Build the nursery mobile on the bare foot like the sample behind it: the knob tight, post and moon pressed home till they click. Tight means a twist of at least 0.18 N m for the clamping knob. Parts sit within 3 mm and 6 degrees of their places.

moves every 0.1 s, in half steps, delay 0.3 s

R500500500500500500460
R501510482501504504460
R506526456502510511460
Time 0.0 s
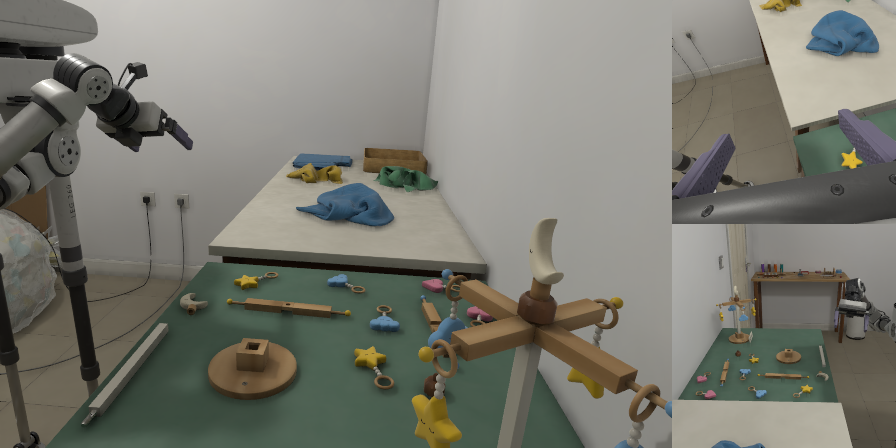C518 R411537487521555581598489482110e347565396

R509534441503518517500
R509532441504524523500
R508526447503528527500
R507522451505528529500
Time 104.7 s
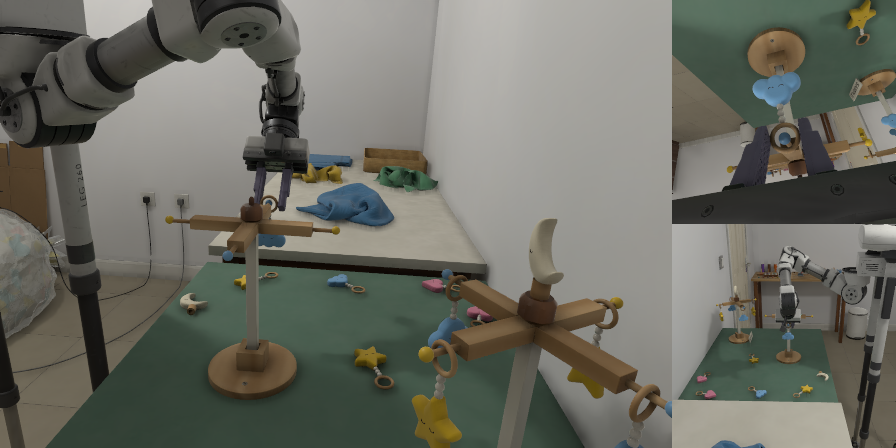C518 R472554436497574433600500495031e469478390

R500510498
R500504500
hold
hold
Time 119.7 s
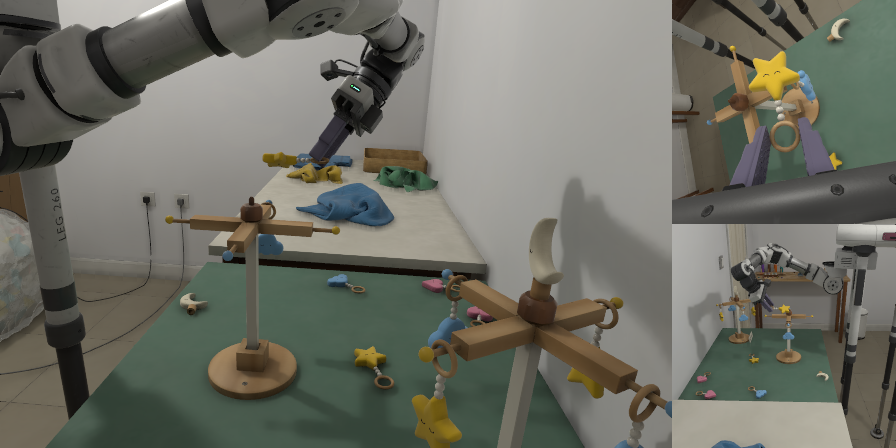C518 R492532432444579473520544588031e490477365

R518498481478536496500e501508484
R516498481478534496500e496494491
R516498481478534496500
R516498479478534498500e499506485
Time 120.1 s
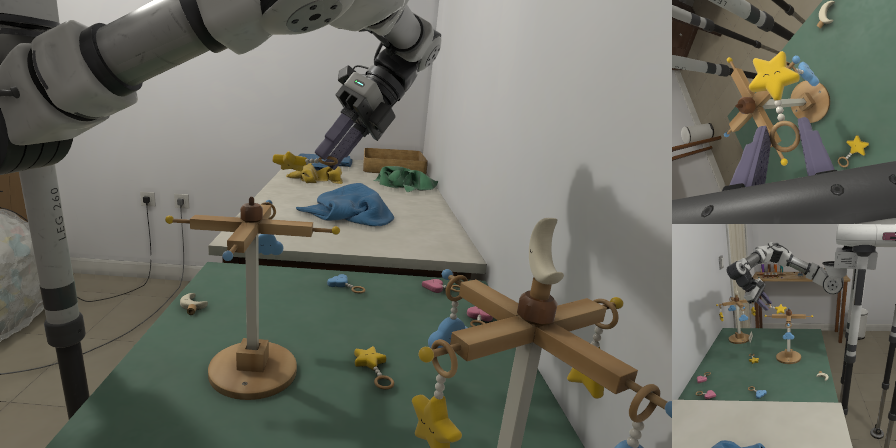C518 R496531429441577476542554573031e490477362

R516500479478534498500e503512484
R516502481478534498500
R516502481476534497500
R514504480476534497500
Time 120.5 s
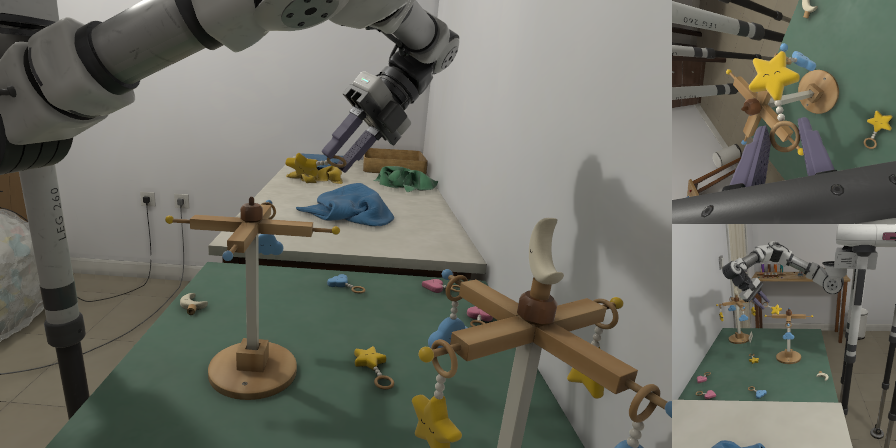C518 R499531425437575479558563551031e490478359

R516504481476534497500
R516506483478532500500e500508490
R514506482478532500500e504516489
R514508482476532499500
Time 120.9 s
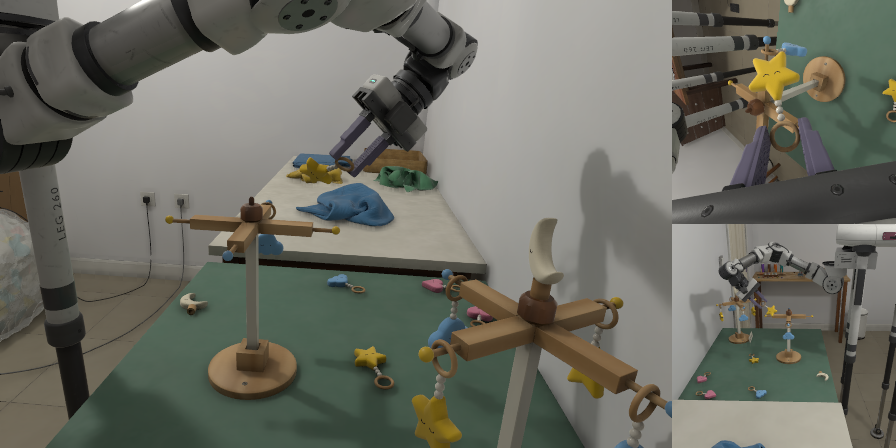C518 R502531421434573482569568525031e489476358

R514508482474532499500
R512508482474532499500
R512510482476532499500
R514510482475532501500
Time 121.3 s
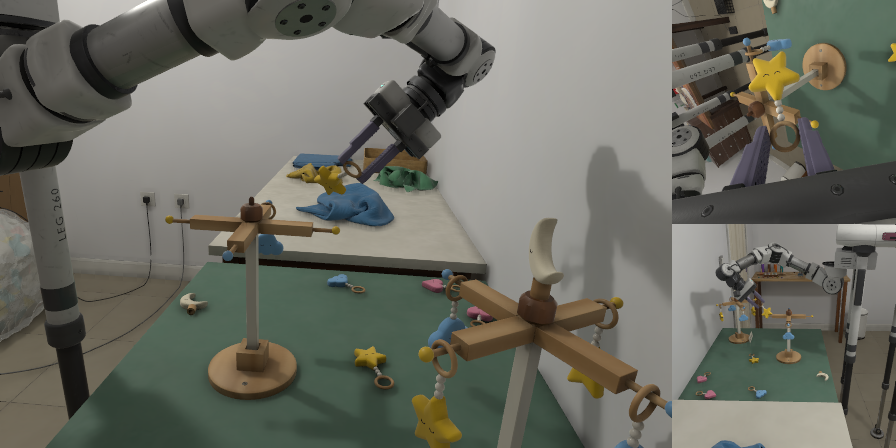C518 R505532417431571486572570496031e489478356

R511512484475532501500
R509514485473532501500e504512491
R509514485473532501500e506516489
R509514485473530503500
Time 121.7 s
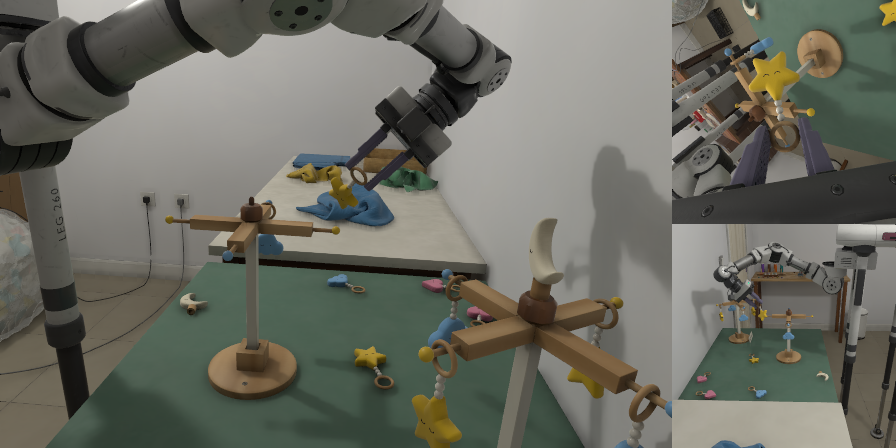C518 R508534413428568489568566468031e489477356

R509514485473530503500
R507516487473530503500
R505516487473530503500e503510494
R504518489473530503500e504518489
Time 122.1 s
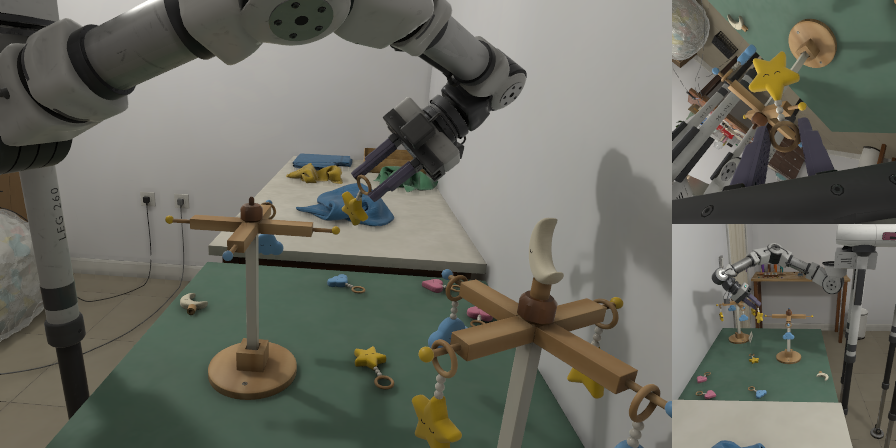C518 R510537411425566493557558442031e489479354

R504518489471528505500
R502518488471528505500
R500518490471528505500
R498518491473530505500e502514488
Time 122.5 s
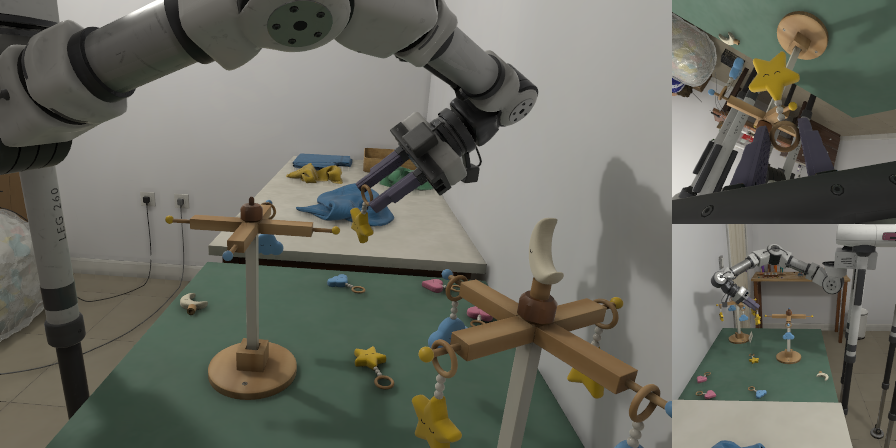C518 R511541408423563496541546421031e490482353

R497518493473528505500e503520484
R497520493471528505500e502512490
R495520495470528507500
R491520494470526507500e501508494
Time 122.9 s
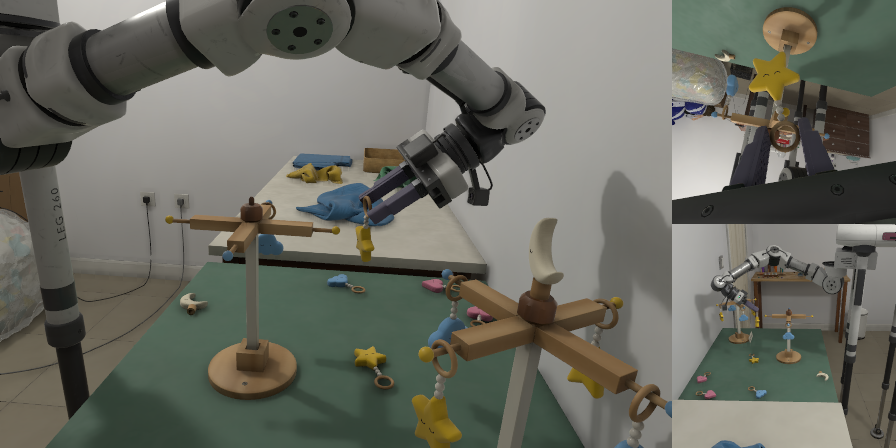C518 R511544406420560500522529407031e490484351

R489522494472524507500e501516486
R483526495479520504500e499514482
R478528498485514503500e498506487
R484518499491508502500
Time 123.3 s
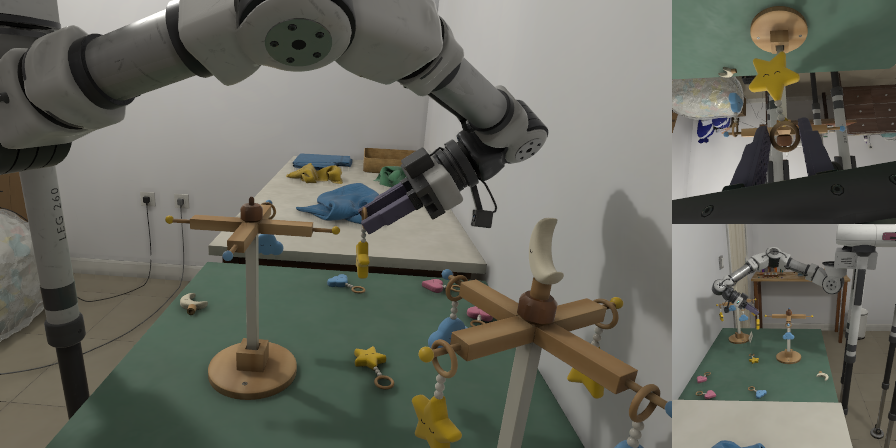C518 R510549405418557503503509400031e491486350

R494506501
hold
hold
R487500506500498498500
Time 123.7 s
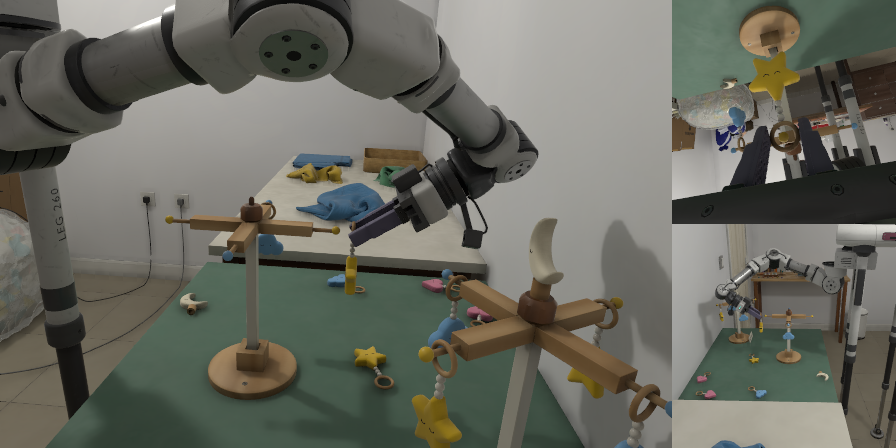C518 R506553404417555505494499400031e490486348

R472500509e495498485
R464500507e493506474
R465500503e493506474
R467502502
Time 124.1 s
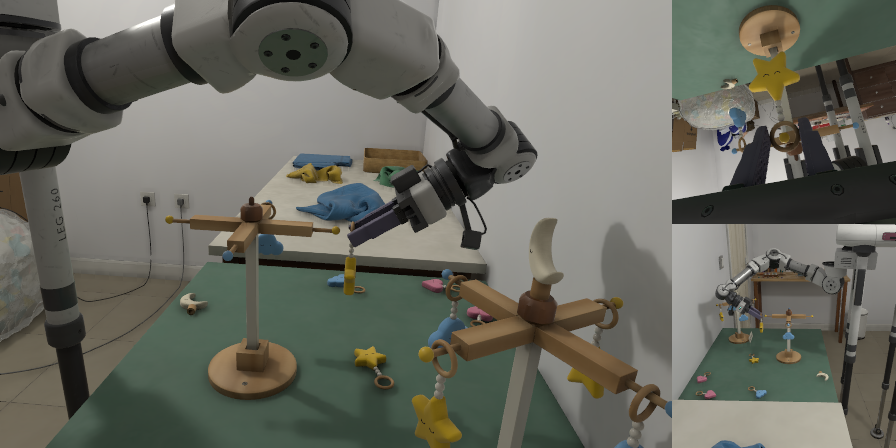C518 R505553405417556504494499400031e490486347

R471504503
R481508502
R492512500
R500510500
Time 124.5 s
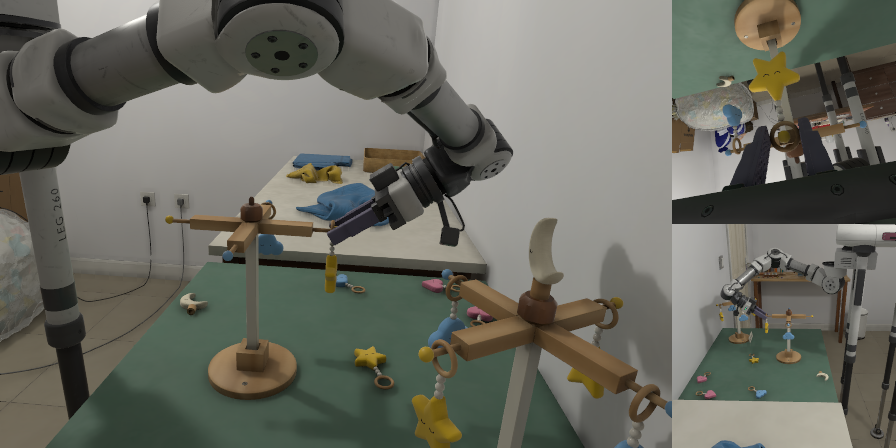C518 R498553406417556504494499400031e488486343

hold
R500500500
hold
R500500500500500500515
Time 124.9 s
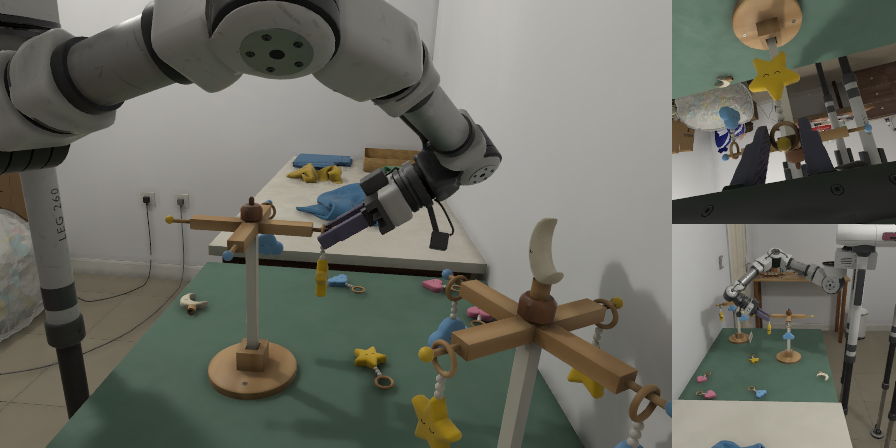C518 R496555406417556504494499400031e488486342

hold
hold
hold
hold
hold
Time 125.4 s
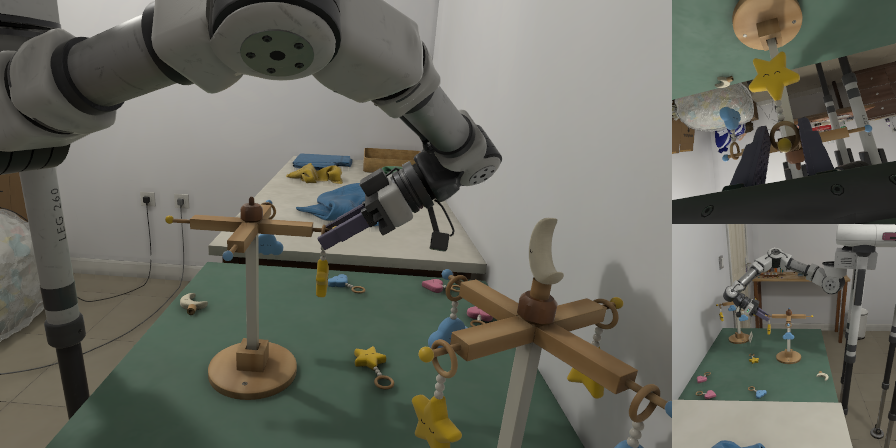C518 R496555406417556504494499400031e488486342

R504498499
R525482499
R547468497
R553464498
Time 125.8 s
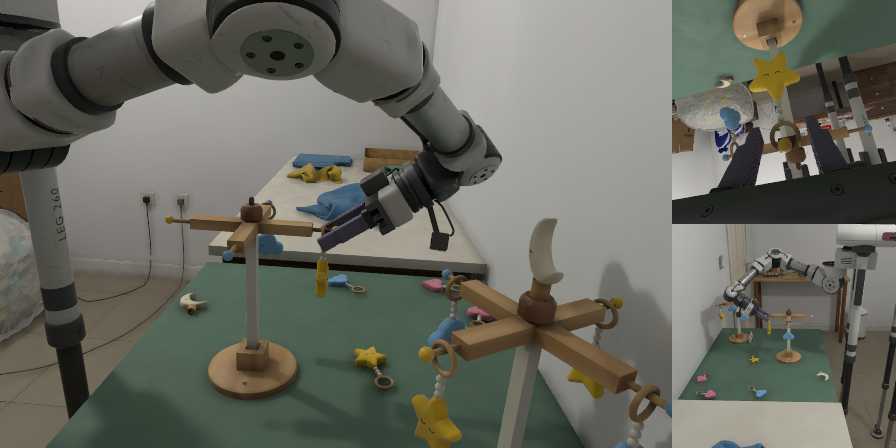C518 R496555406417556504494499400046e488486342

R543470498
R525482499
hold
hold
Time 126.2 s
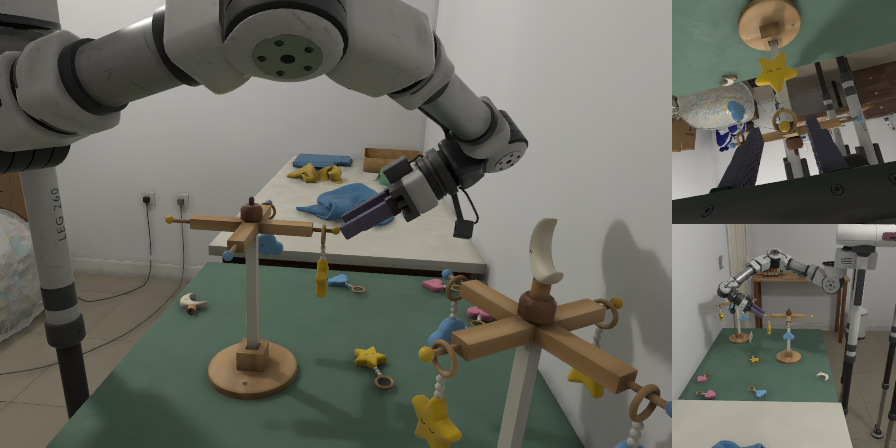C518 R505549406417556504494499400046e490487346

hold
R524488513500508498512
R546478527499516494500
R546486546498528489500
R530504557496534487500
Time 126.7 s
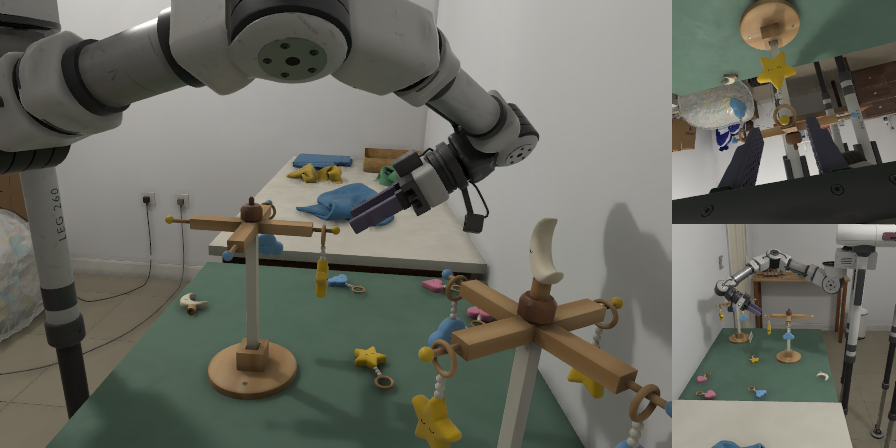C518 R507548406417556504494499400046e490487347

R514520566496538487500
R506532576494540487500e498502491
R500542584492540486500e501506494
R498550587490540488500e505516497
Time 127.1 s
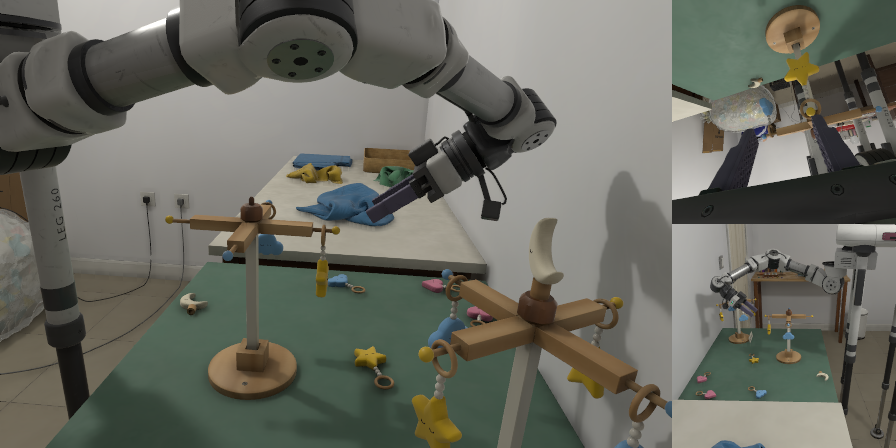C518 R515546415424562519475498403058e491486350

R497552591490538488500e507516505
R499556591488538488500
R501556592489538486500
R503558590487538485500
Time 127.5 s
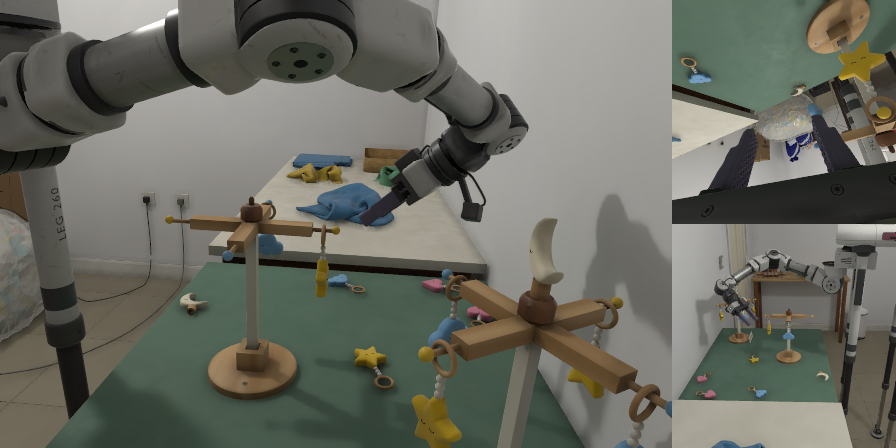C518 R514555432437570535449496414058e491489349

R506558587484538487500e511496549
R508560583482536486500e512504553
R510560577482536486500e511504559
R511558571483534484500e510504563
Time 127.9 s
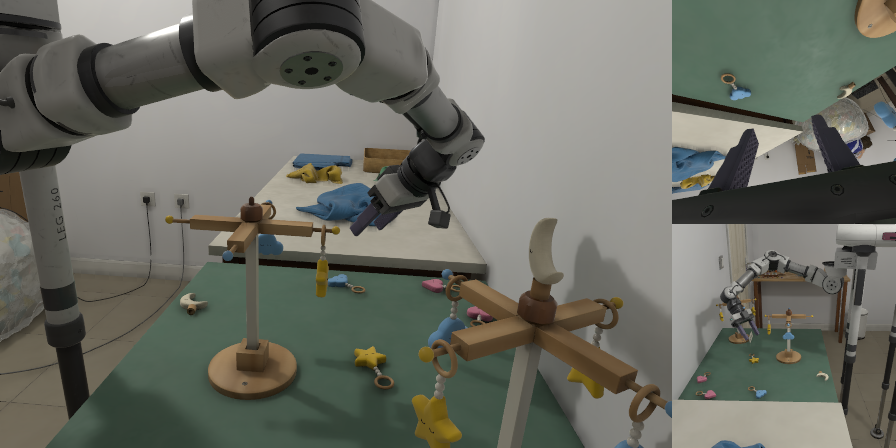C518 R514566451454578542428495431058e493488358

R512556565481534484500e508506565
R513558560481534484500e508512567
R510562553479532484500e504510574
R507562546480530486500e500508573
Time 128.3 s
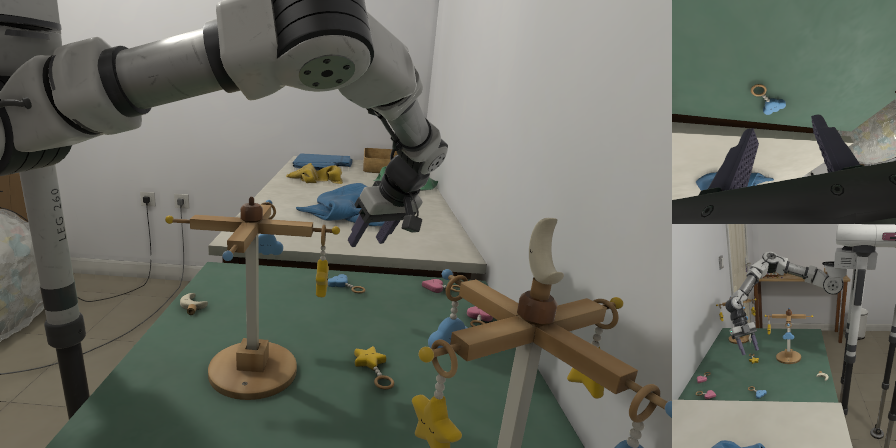C518 R516578466472587541413495452058e496489370

R501562537486522489500e502520564
R497556524491514492500e502522545
R496536511
hold
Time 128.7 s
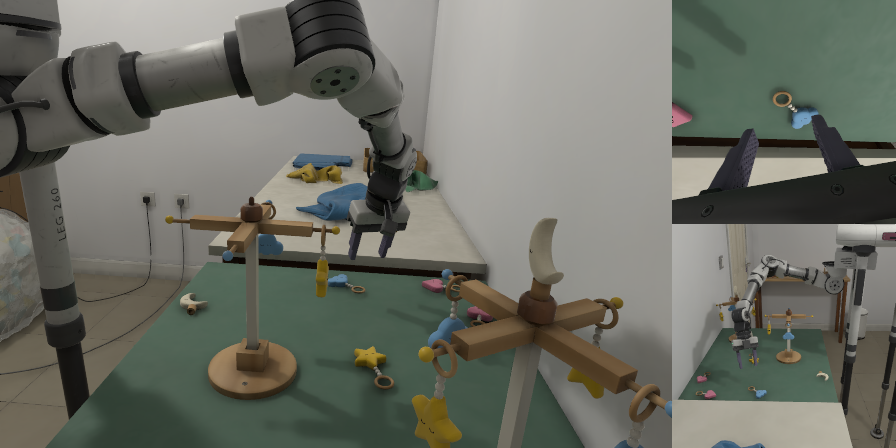C518 R518591477489594532404499472058e496493385

R500500500
hold
R500504502
R495524507
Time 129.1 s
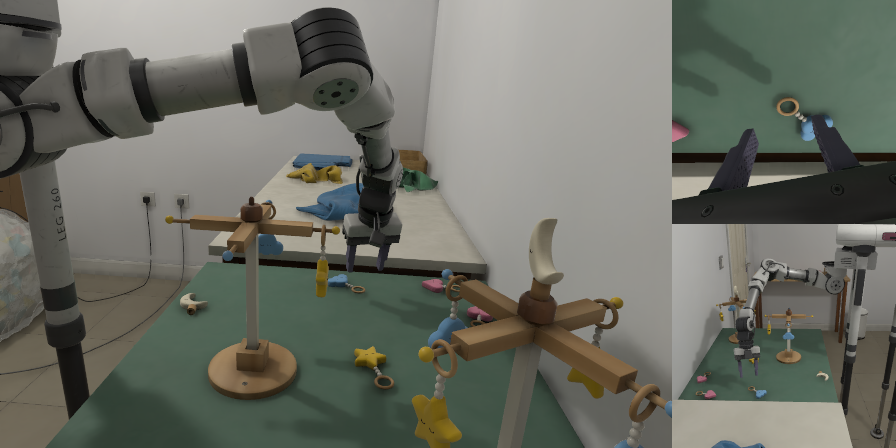C518 R517597479493595530403500476058e496495388

R490548512
R488558512
R491552513
R494544509
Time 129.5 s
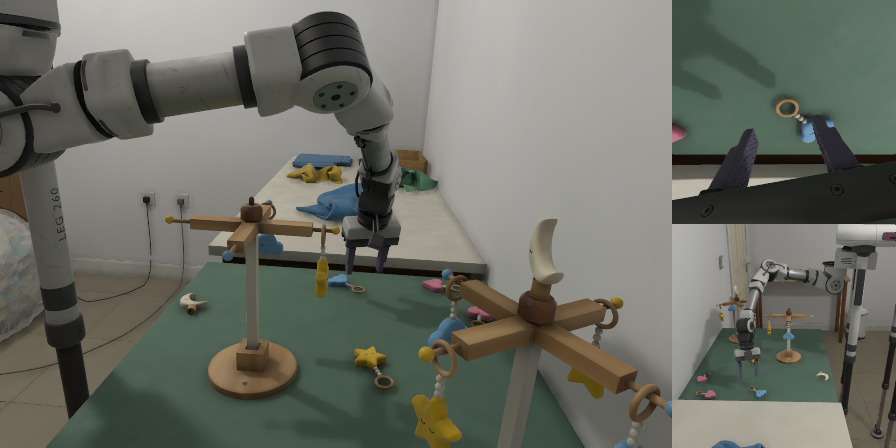C518 R516602480493595530403500476058e497497390

R496536509
R497522506
hold
hold
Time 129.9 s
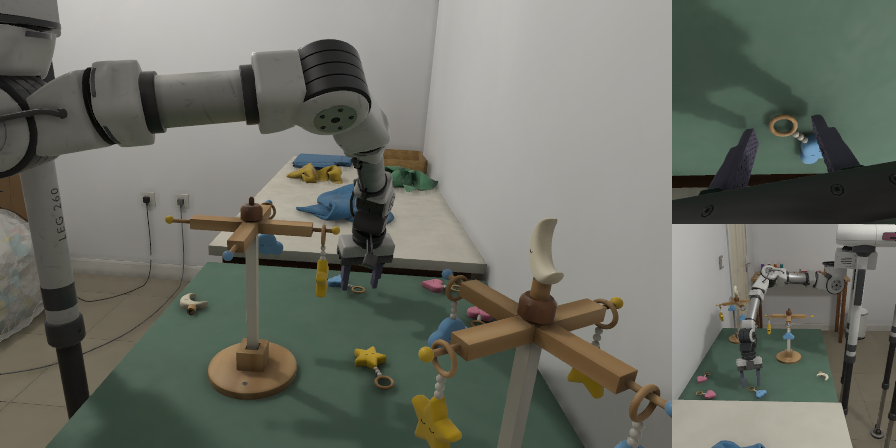C518 R514611483492595530403500476058e497504394

R500500498500500500460
R502500498500500502460
R500500500500500502460
R500500500500500500460
R500500500498500500460
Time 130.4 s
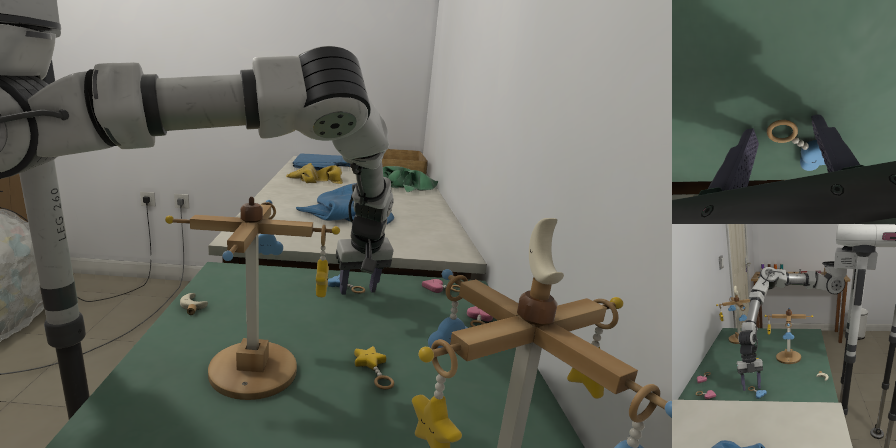C518 R514612483493595530403500476058e497504394

hold
R500500500500500500500
hold
hold
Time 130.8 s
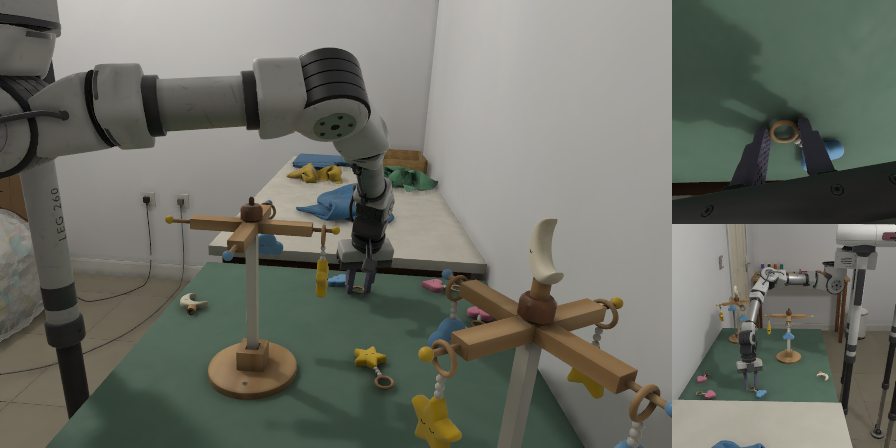C518 R515612483492595529403499476031e497504394

R506466491
R512434480500498498500
R522410461501494494500
R526408450504490491500
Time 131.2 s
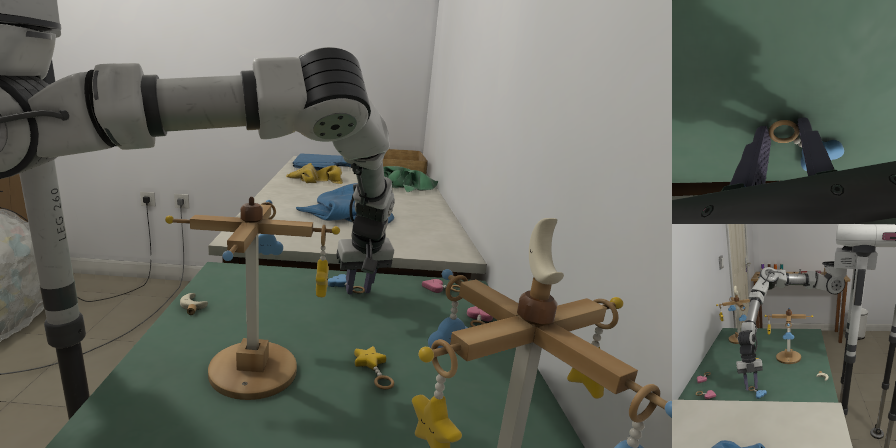C518 R514612483492595530403500476031e497503393

R532412439507484485500e492444413
R533416435508478479500e493464399
R531422433509474475500e491482388
R529424432509474473500e485490385
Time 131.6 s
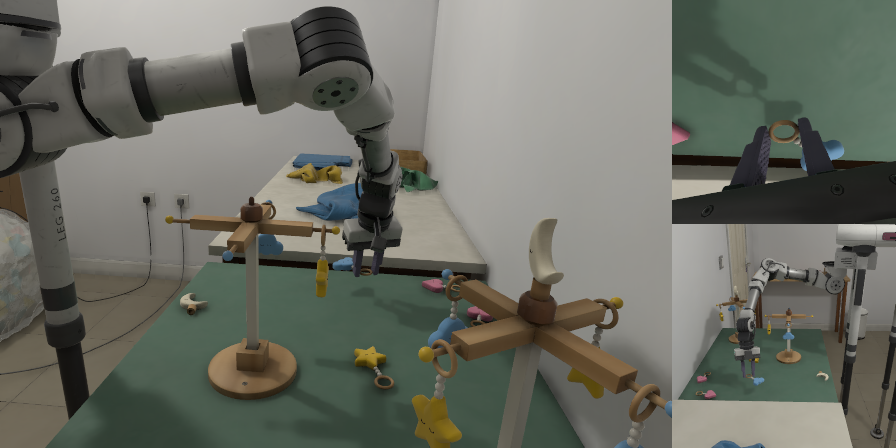C518 R519594475496595531404505471031e496490380

R528426428511474474500e477492386
R527426424511472474500e472500383
R525428421511472474500e465508383
R522428419509474473500e456504388
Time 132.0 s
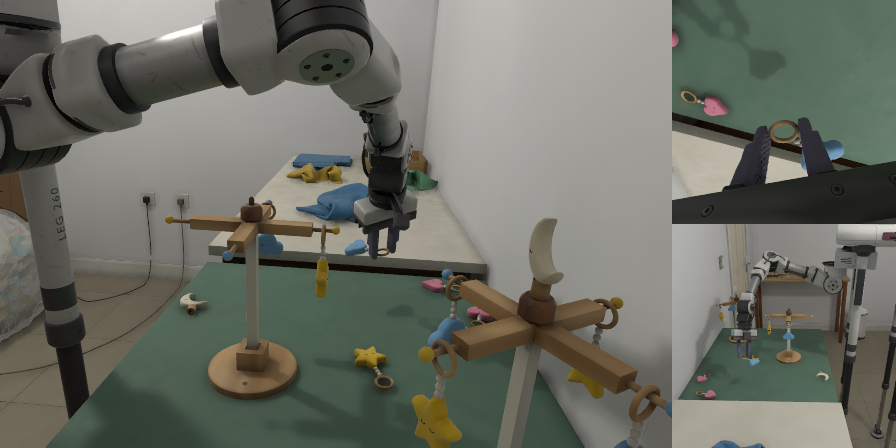C518 R526578461507592538414524456031e493487358

R516432416509474473500
R512432415511472474500
R508436414511472474500
R504440413511474474500
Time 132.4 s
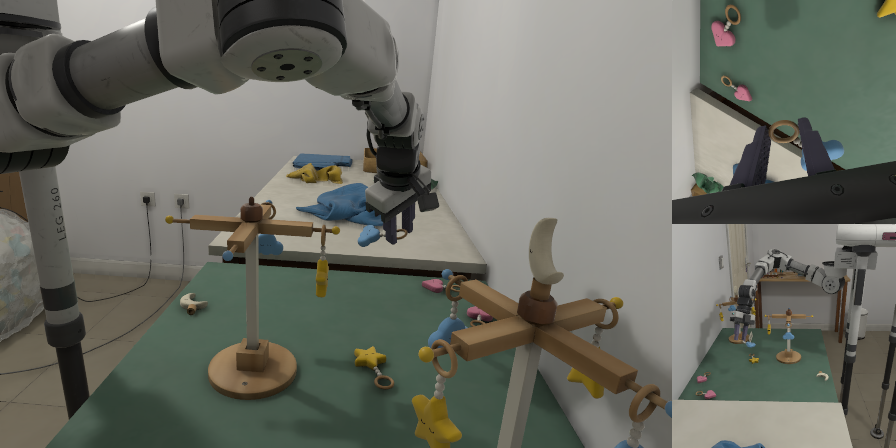C518 R531563445516587547430544443031e484487335

R498444414511474474500
R494448415511472474500
R488452416509472473500e424546420
R483456417509472473500e422552428
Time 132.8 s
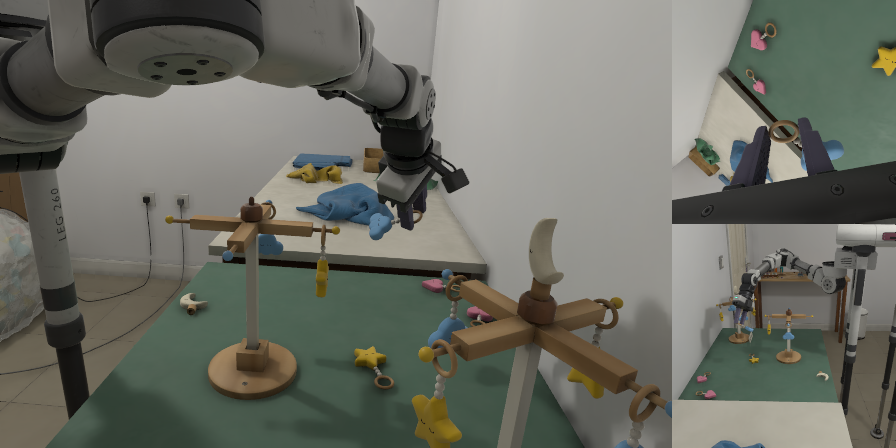C518 R533550427522579557452560436031e471491314

R477460418511472474500
R472464421511472474500
R468470425511472474500
R463474428511472474500
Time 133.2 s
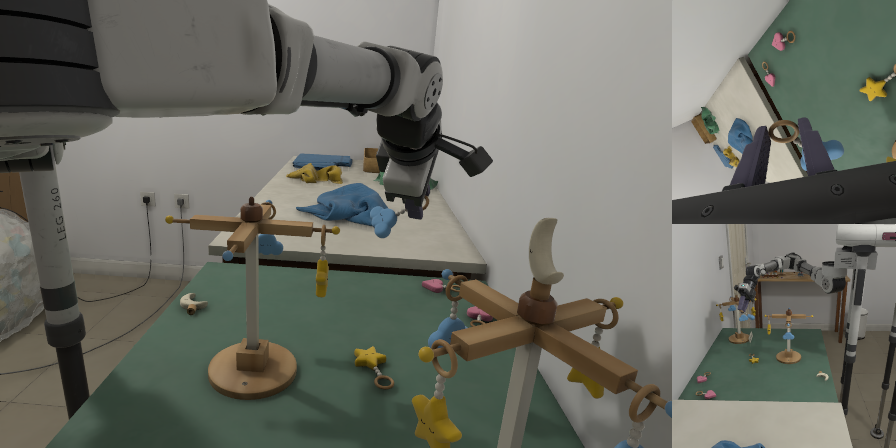C518 R530540410525570567477572434031e455502299

R456478431511472474500
R452482432511472474500
R447488437509472473500
R444494440510474471500
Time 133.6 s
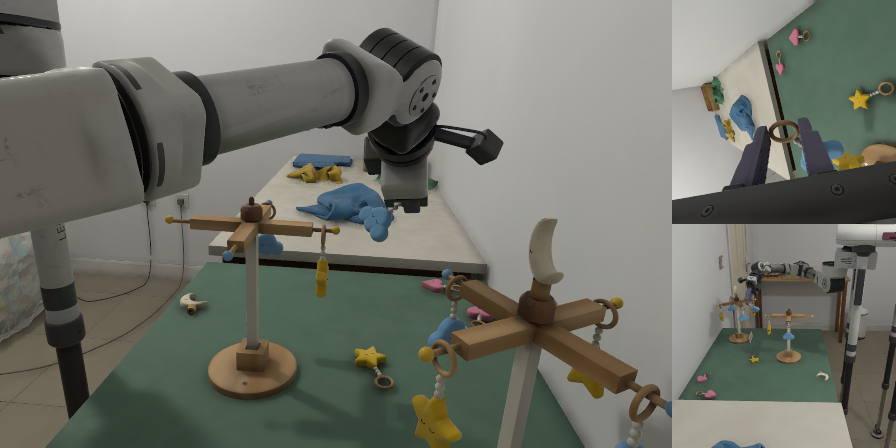C518 R523533394523559577504579439031e440519291

R441498446511472474500
R436502449511472474500
R435508455511472474500
R432512461509472473500
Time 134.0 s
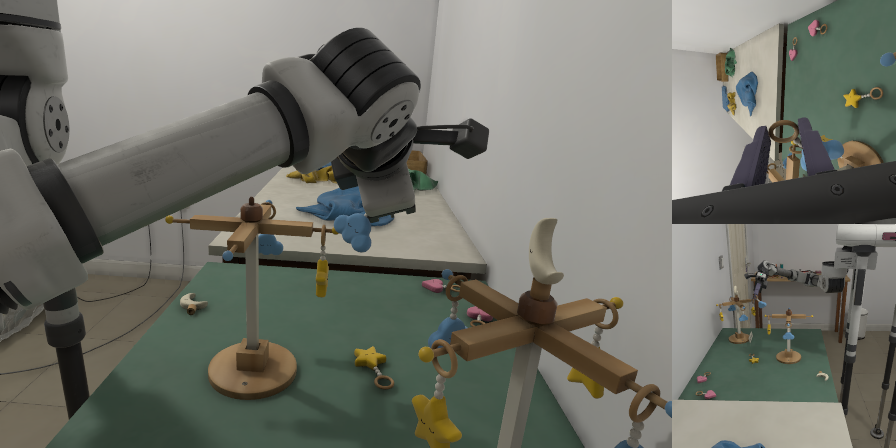C518 R513531381519548585530580448031e426535289

R431516466509472473500
R430520470511472474500
R432524475511472474500
R432526481509470473500
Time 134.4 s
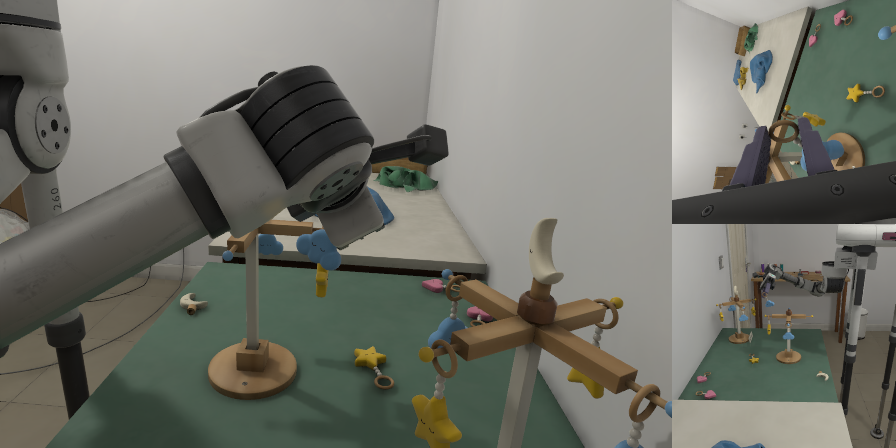C518 R499532371510539592554575462031e414550293

R431530487509470473500
R430534493509472475500
R426546504508476479500
R428556515507480483500
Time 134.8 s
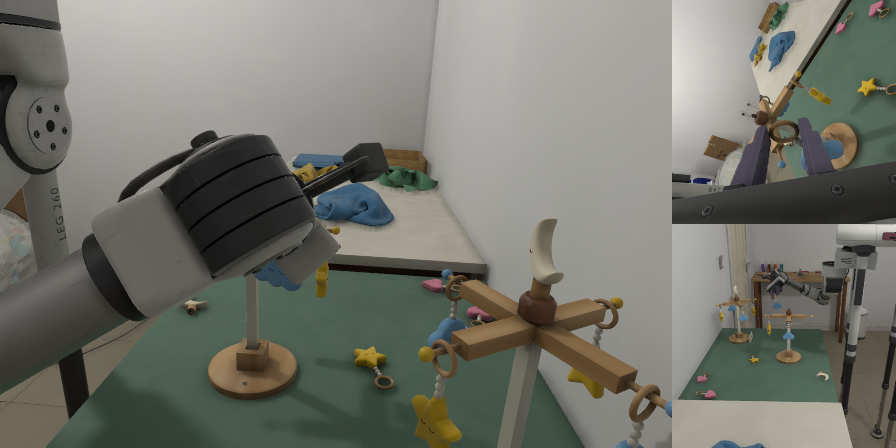C518 R485537366499530595574564480031e406563299

R446556526504488491500
R470546531
R488526522
hold
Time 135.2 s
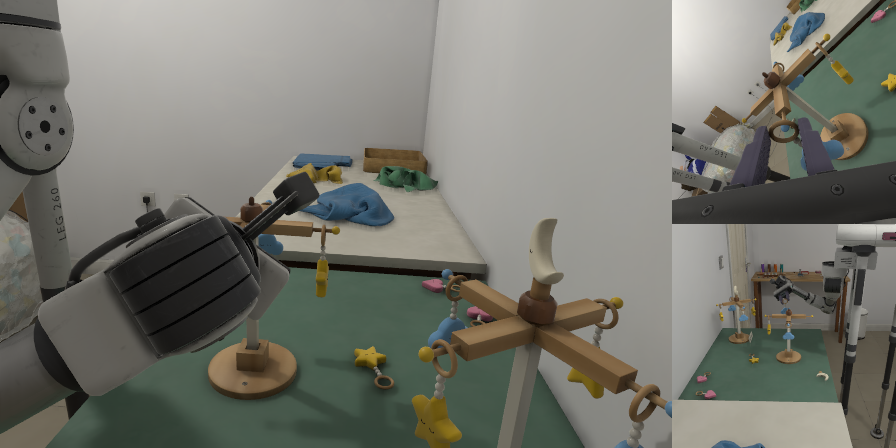C518 R471546367489525596584553496031e397576310

hold
R502500500
hold
hold
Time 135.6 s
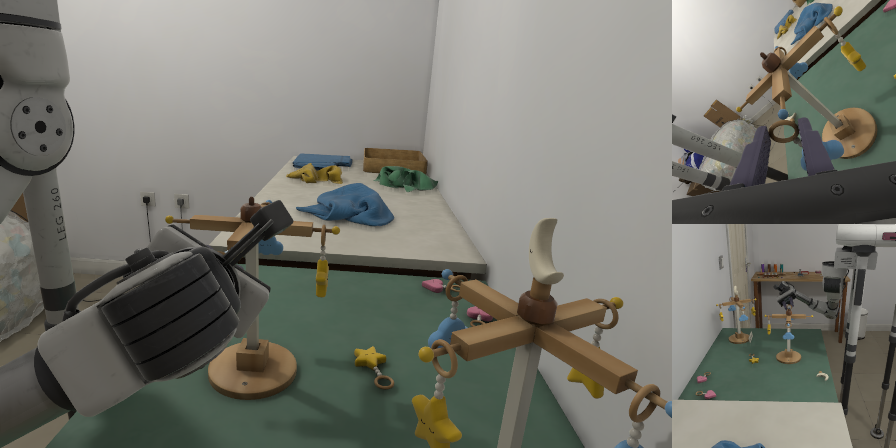C518 R468551371488526596585553496031e395578312

R501502516
R502502533500502500500
R502502541
R503500537
R503502535
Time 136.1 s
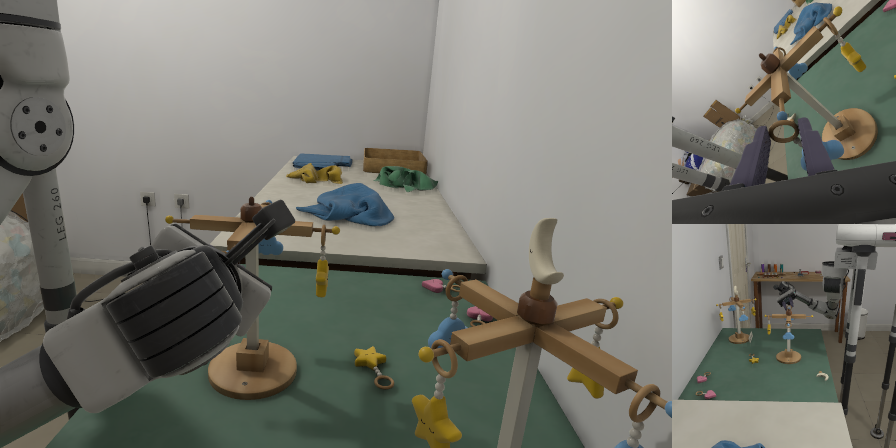C518 R469551374488526596584553496031e396578313

R502504531
R500508520
R500512510
R500510502
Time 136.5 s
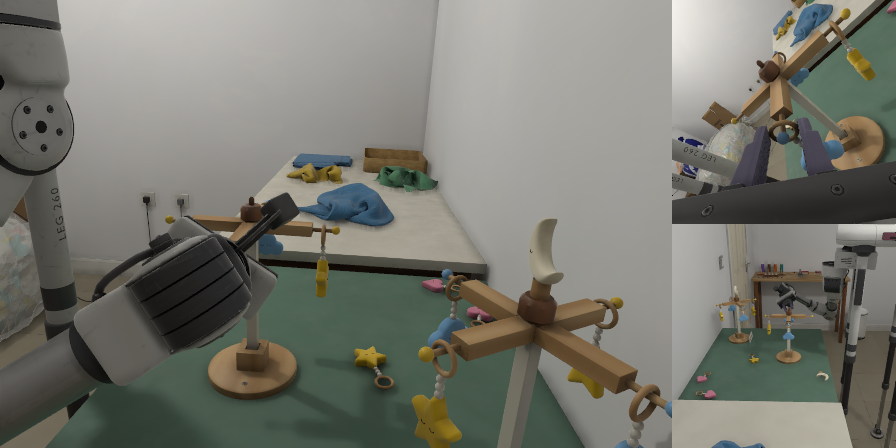C518 R469552381489526596584553496031e397580314

hold
hold
R500502500498500500515
hold
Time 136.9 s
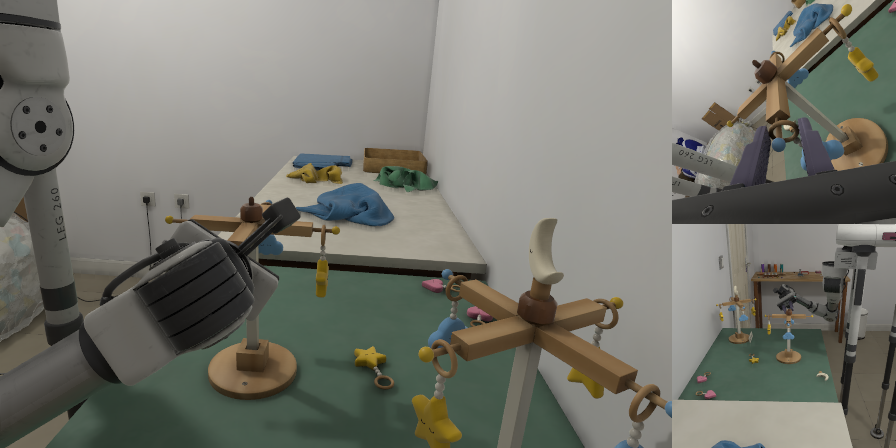C518 R469553383489525596584553496031e396581315

hold
hold
hold
hold
R501498494
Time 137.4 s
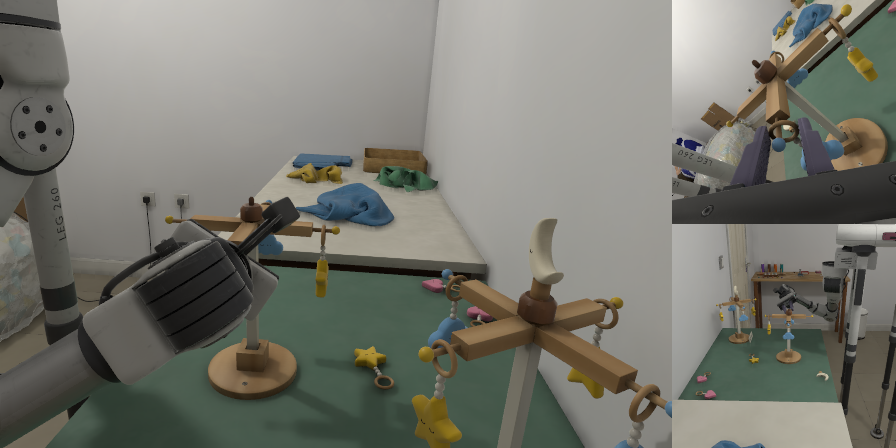C518 R469553383489526596585553495043e396581315

R504492470
R507486444
R506484438
R504486448
